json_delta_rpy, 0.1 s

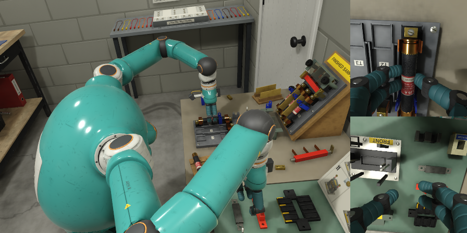R 327 -405 174, -1 0 -100, 13 99 0, 28, tips 0 -23 145, 12 22 147, -12 22 147. L 444 105 44, 1 -8 -100, 29 96 -7, 12, tips 0 15 144, 12 -15 146, -12 -15 145. Base. Camera 82 -790 772, 18 79 -59, 95 -30 -11

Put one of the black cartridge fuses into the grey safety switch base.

{"left": {"position": {"x": 0.0, "y": 0.0, "z": 2.8}, "grip": 0.00, "thumb": {"thumb_x": 0.0, "thumb_y": 7.9, "thumb_z": 6.9}, "index": {"index_x": 0.0, "index_y": -6.5, "index_z": 4.5}, "middle": {"middle_x": 0.0, "middle_y": -6.6, "middle_z": 3.9}}}
